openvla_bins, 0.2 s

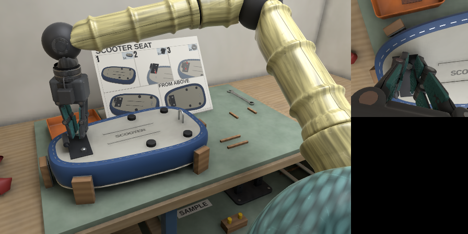R -263 31 746, -1 88 47, 100 -1 3, 15. Camera 521, 0 -88 -47

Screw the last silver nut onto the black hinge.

128 131 130 128 112 120 35
